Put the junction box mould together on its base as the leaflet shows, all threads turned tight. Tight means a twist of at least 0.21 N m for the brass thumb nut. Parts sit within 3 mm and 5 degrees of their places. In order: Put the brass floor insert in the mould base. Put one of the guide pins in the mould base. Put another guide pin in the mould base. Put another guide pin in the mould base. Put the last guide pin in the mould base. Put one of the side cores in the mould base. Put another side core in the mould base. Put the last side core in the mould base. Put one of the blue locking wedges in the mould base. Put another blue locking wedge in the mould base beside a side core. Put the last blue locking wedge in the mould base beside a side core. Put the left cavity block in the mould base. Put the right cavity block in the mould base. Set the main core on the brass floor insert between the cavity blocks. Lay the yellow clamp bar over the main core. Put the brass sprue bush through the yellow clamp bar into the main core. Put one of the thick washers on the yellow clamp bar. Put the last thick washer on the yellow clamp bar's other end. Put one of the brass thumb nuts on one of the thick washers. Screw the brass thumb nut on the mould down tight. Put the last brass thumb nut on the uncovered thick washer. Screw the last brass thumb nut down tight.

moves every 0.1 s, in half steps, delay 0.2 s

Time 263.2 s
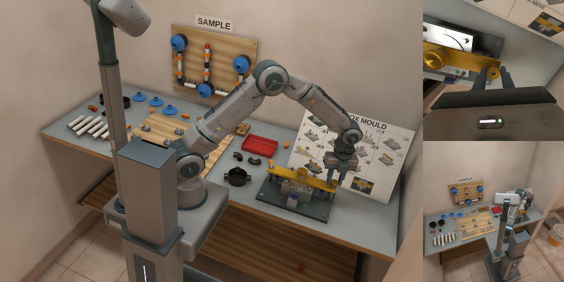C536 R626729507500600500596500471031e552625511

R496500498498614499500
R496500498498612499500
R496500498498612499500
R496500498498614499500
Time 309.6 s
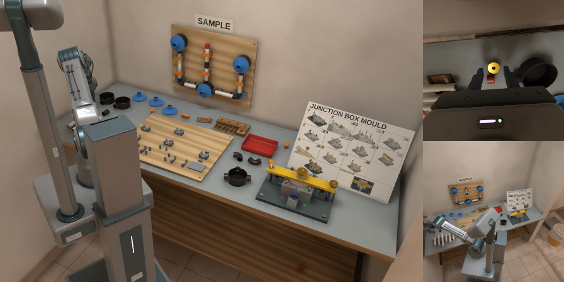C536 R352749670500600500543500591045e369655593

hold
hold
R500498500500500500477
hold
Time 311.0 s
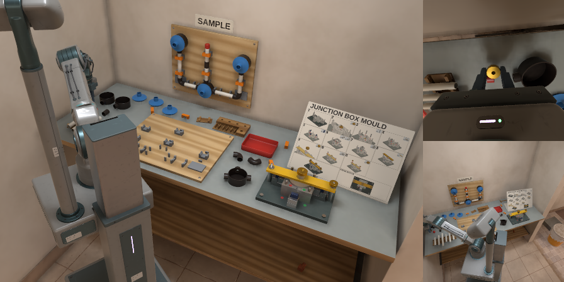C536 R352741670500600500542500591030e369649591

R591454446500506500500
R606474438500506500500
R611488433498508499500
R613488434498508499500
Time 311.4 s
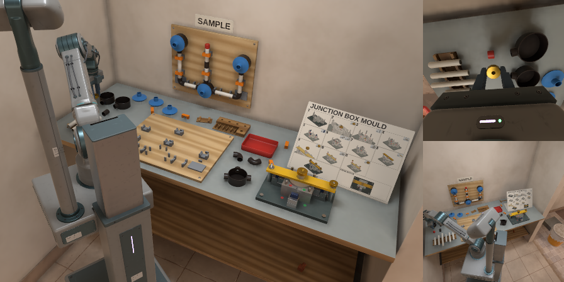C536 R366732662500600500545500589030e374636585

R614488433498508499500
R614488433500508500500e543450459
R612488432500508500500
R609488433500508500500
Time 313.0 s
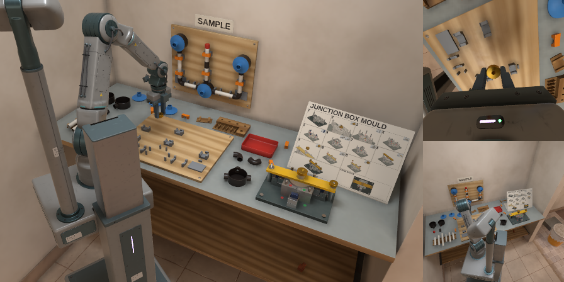C536 R457723605500600500564500577030e415606555

R613490434499508497500
R611490433498508499500
R611490433500508500500
R612488432500508500500
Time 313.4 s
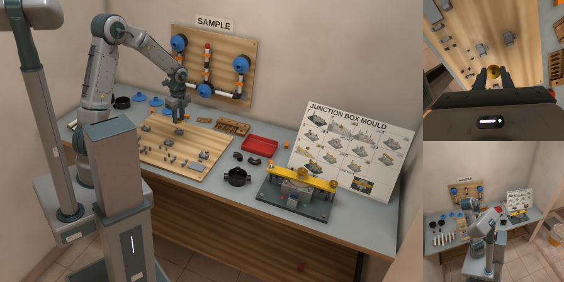C536 R479721591500600500568500573030e423607553

R611488433500508500500
R611490433500506500500
R613490434500506500500
R612490432499508497500
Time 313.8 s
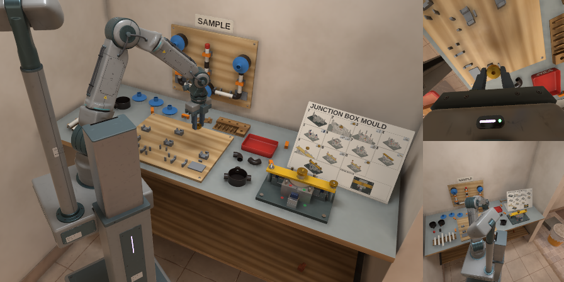C536 R501719577500600500572500570030e435609552

R611490433499508497500
R611490433500508500500
R611490433500508500500
R611490433500508500500e573544493
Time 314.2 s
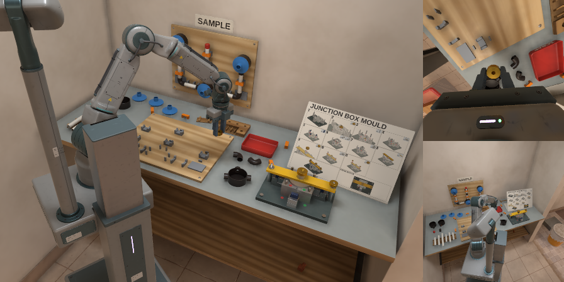C536 R524717563500600500575500566030e448615550

R610490435501508498500
R611490433501508498500
R611490433501508498500
R608490434500508500500
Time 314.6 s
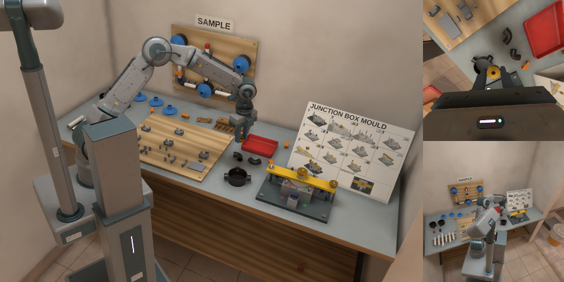C536 R546714550500600500579500562030e464625547

R601496440500506500500
R591506446500506500500
R565518462
R535524480
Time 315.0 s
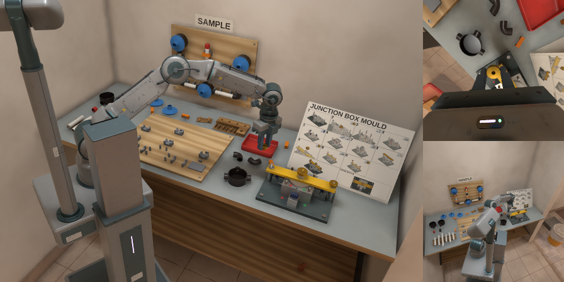C536 R566714537499600500582501558030e480639539

R513516493499500497500
hold
hold
hold
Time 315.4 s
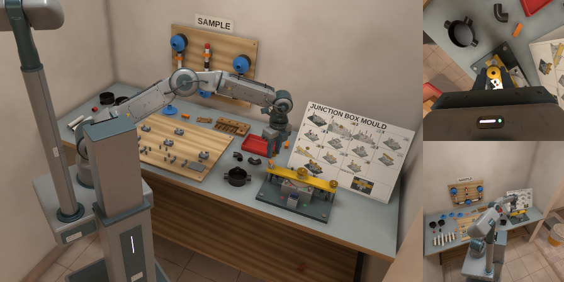C536 R571717534500600500582500557030e484644537

hold
R500500500
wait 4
R500502500
R500506500
R500510500
R499510497
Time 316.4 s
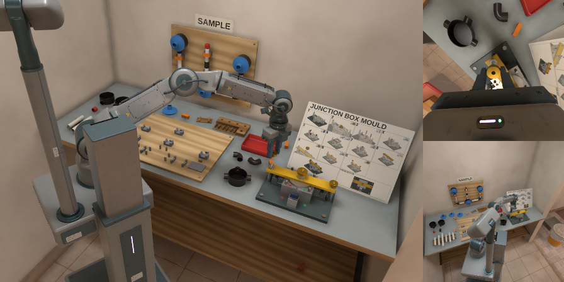C536 R571717534500600500582500557030e484644537

R499512497
R499512497
R501512498
R501510498
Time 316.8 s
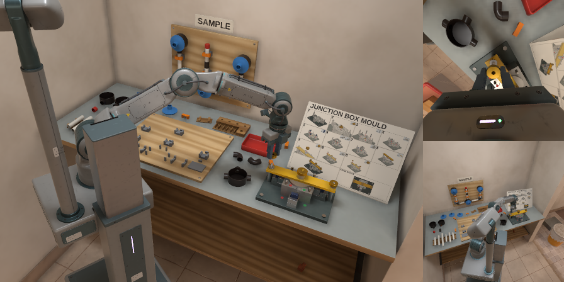C536 R571720533500600500582500557030e485645537

R501512498
R498512499
R498512499
R500510500
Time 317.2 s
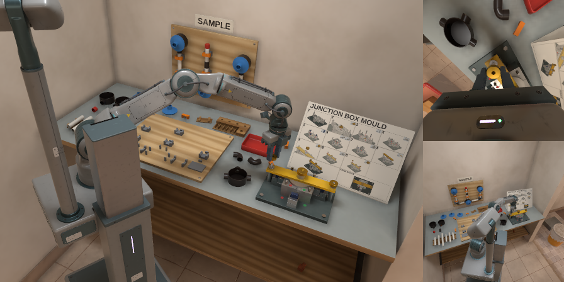C536 R571722533500600500582500557030e485645537

R501510498
R501510498
R500508500
R500508500
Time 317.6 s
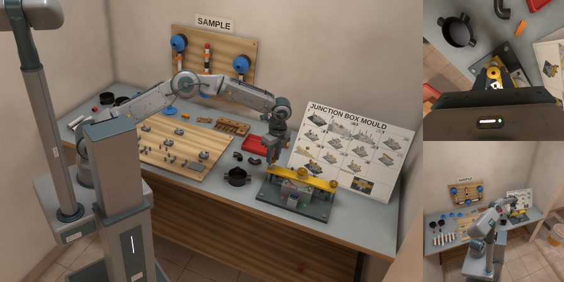C536 R571725533500600500582500557030e486646537

R500510500
R498512499
R497512501
R499512502
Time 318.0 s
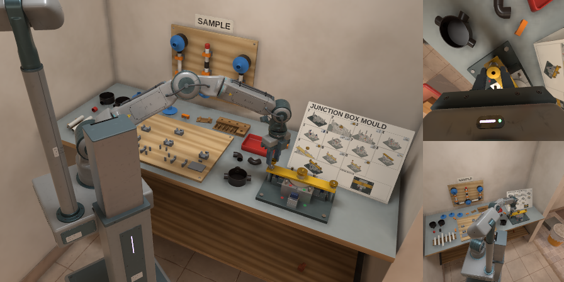C536 R571726533500600500582500557030e486647537

R500512500
R500508500
R500504500
hold
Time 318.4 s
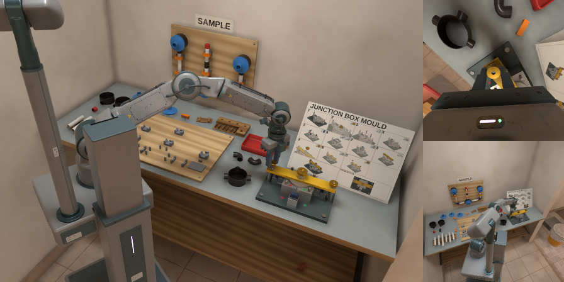C536 R571729533500600500582500557030e486648537

hold
R500504500500546500500e499510515
R500504500500594500500
R500504500500620500500
R500504500500620500500
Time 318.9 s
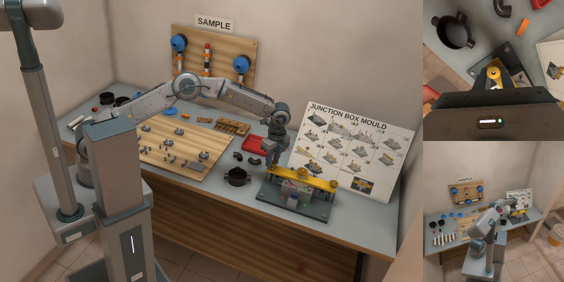C536 R571729533500600500591500540030e486649539

R500504500498620499500
R500504500498622499500
R500504500498622499500e498518526
R500504500499622497500
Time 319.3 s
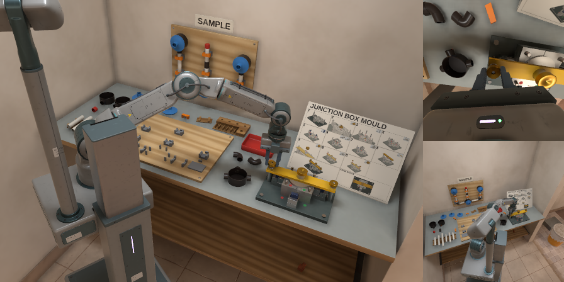C536 R571729533500600500592500460030e486652543

R500504500499622497500
R500504500498622499500
R500502500498622499500
R500502500498622499500e498520521
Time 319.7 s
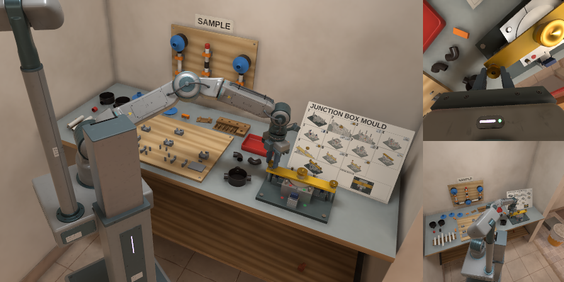C536 R571729533500600500532500405030e486655546

R500502500498622499500
R500502500498620499500
R499502502498620499500
R499502502498622499500
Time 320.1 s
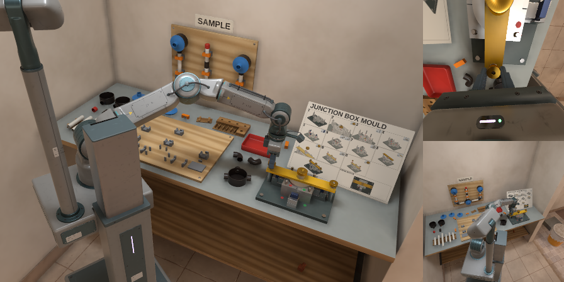C536 R571729533499600501461500408030e486657549

R499502502498622499500e497520519
R499502502498620499500
R499502502498620499500
R499502502498620499500
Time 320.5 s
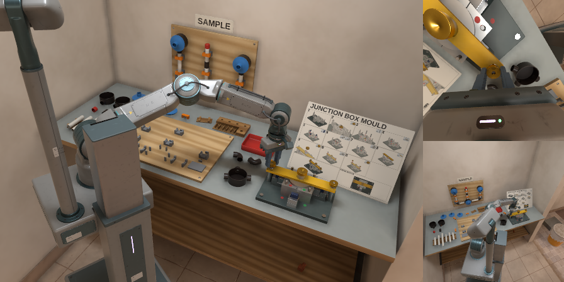C536 R571729533500600501405500467030e486660551

R499502502500620500500
R499502502500620500500e501520512
R499502502498622499500
R499502502498614499500
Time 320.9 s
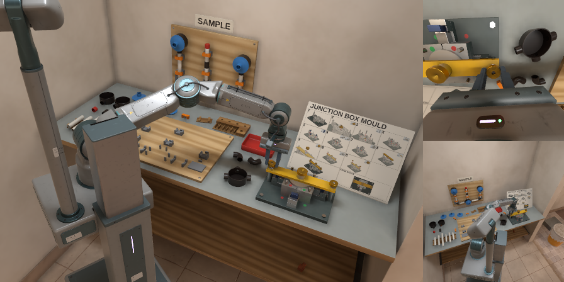C536 R571729533500600501417500556030e486664554

R499502502501574498500
hold
R499502502498506499500
hold
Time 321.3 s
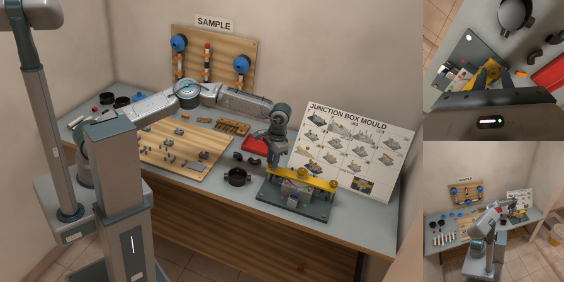C536 R571729533500600501467499595030e486665555

hold
R499502502500498500500
hold
hold
R500500500500500500500
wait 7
R500500500500500500510
hold
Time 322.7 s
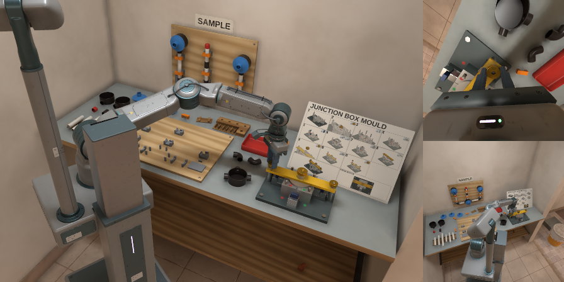C536 R571729533500600500469500595030e486665555

hold
hold
R500500500500490500500
R500500500500450500500
R500502500500408500500
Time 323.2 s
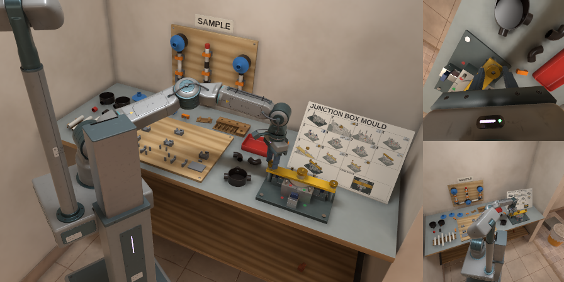C536 R571730533500600500468500595040e486665555

R498502499500388500500
R500500500500384500500e501490494
R499500502499384502500
R500500500499384502500
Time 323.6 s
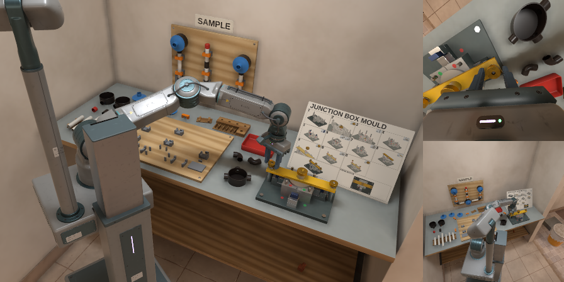C536 R571730533500600500420500560040e486663554

R500498500501384503500
R499498497502384501500
R500500500502384501500e500488491
R499500502500384500500
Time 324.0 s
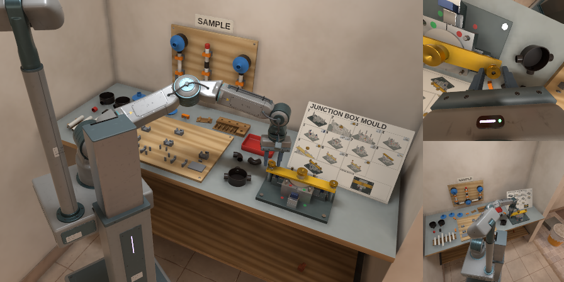C536 R571730533500600500401500484040e486660551

R500500500499384502500
R498500499499384502500
R499498497502384501500
R500500500502384501500e499488488
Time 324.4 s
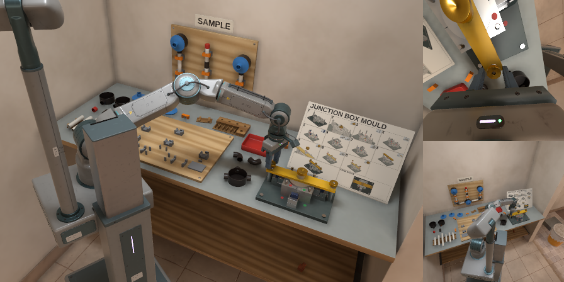C536 R571730533499600500443500418040e486657549

R500500500500384500500
R500500500499384502500
R500498500500384500500
R501500498500384500500
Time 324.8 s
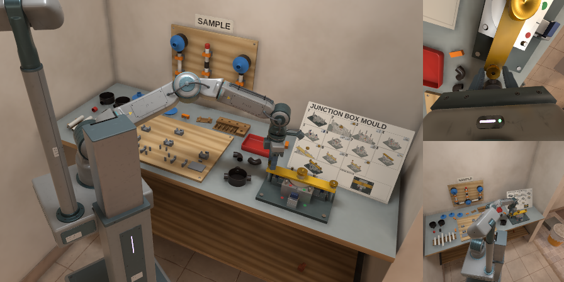C536 R571730533500600500520500402040e486654546

R500500500500384500500
R500500500499384502500e501492485
R500500500499384502500
R500500500501384503500
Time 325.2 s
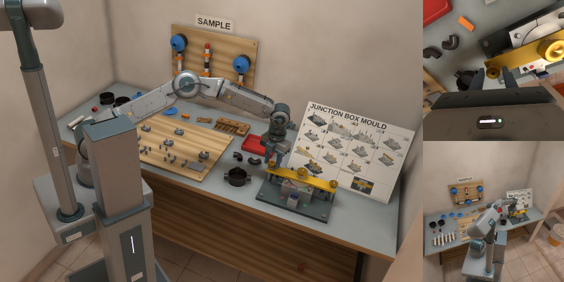C536 R571730532500600500579499438040e486652543

R498498499502384501500
R498500499500394500500
R499500502500432500500
hold
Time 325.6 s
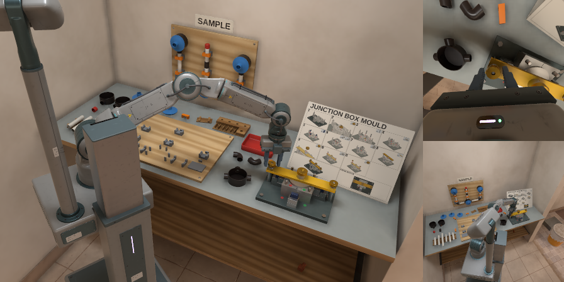C536 R571730532500600500597500523040e486649538

hold
R498500499500500500460
hold
R500500500
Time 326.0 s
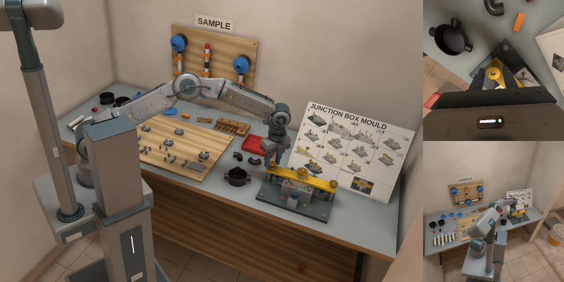C536 R571730533500600500591500542040e486649538

hold
R500500500500512500500
R500500500500548500500e500508513
R500500500500586500500
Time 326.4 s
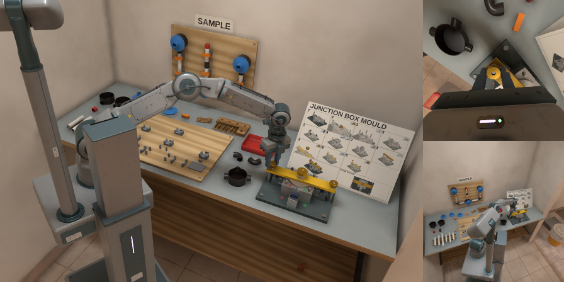C536 R571730533500600500590500543031e487649538

R500500500498608499500
R500500500499612497500
R500500500499614497500
R500500500499614497500
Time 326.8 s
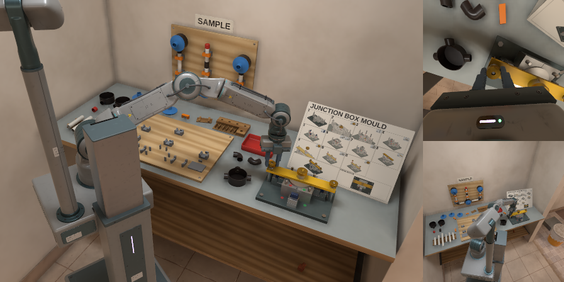C536 R571730533500600500599500485031e486651542

R500500500498614499500e497518523
R500500500498612499500
R500500500498612499500
R500500500499612497500
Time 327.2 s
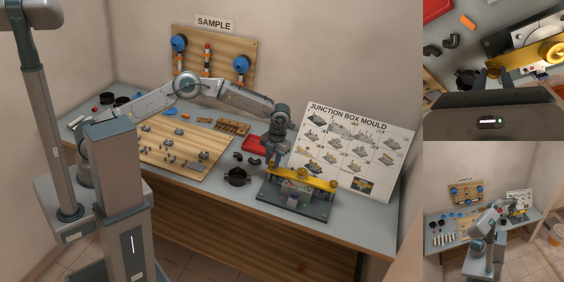C536 R571730533499600500559500419031e486654545

R500500500499614497500
R500500500498614499500e497516519
R500498500498612499500
R500498500498612499500
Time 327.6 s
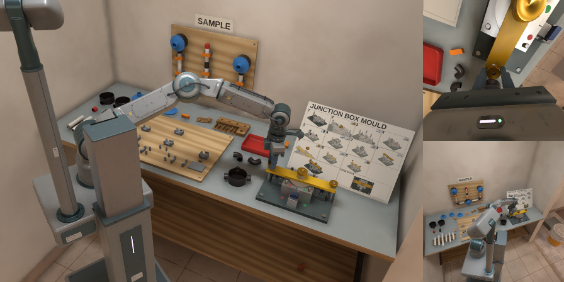C536 R571730533500600501485500401031e486656548

R500498500498612499500
R500498500498614499500
R500498500498614499500e499518515
R500498500498614499500
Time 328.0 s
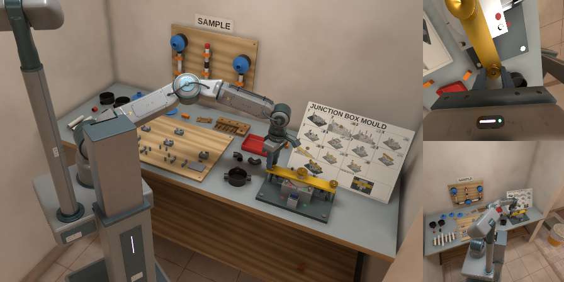C536 R571730533500600501420500440031e486659550

R500498500498612499500
R500498500498612499500
R500498500498612499500e501516512
R500498500501614498500
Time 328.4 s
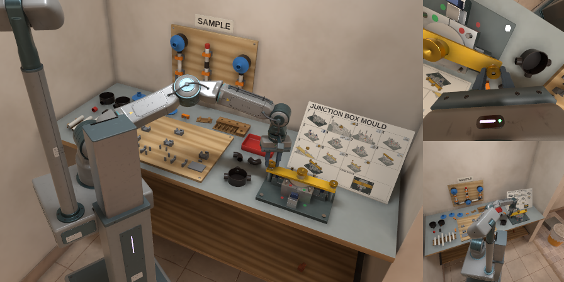C536 R571730533500600500400500504031e486661552

R500498500499614497500
R500498500499612497500
R500498500498612499500e499518511
R500498500498604499500
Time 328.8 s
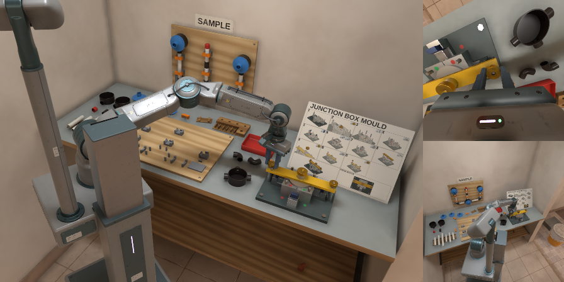C536 R571730533500600501432499573031e486664554

R500498500498566499500
hold
hold
R500498500498500499510
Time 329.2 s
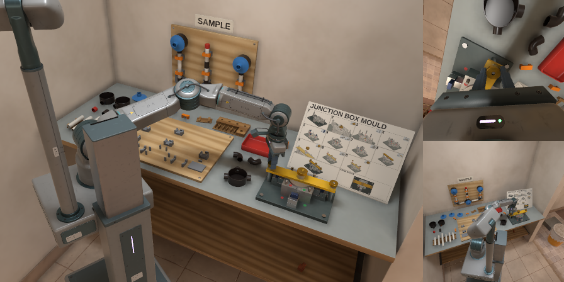C536 R571730533500600501492499600031e486667555

R500498500498500499509
hold
hold
hold
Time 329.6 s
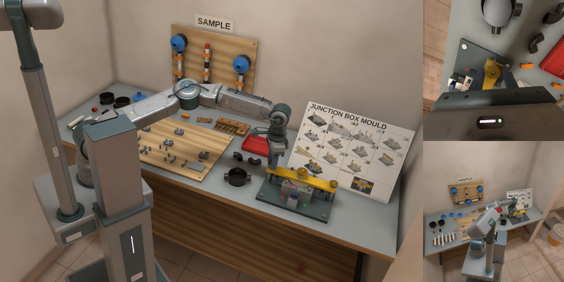C536 R571730533500600500493500600040e486666556

R500502500500474500500
R500500500500432500500
R500500500502400501500
R498500499502388501500e499490493
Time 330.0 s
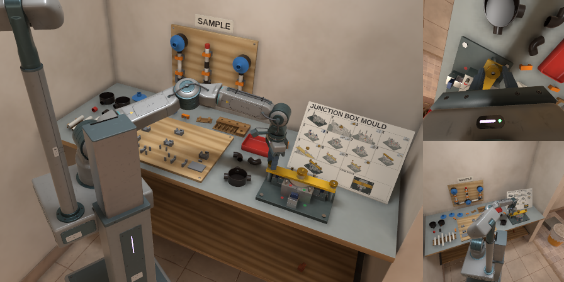C536 R571730533500600500473500596040e486666555

R500500500502386501500
R500500500500388500500
R500498500500388500500
R498500499499388502500e499488493
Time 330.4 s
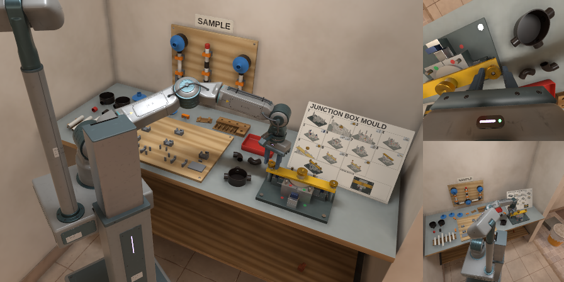C536 R571730533500600501413500550040e486663553

R500498500499388502500
R500500500500388500500
R498500499502388501500e500488491
R498500499501386503500
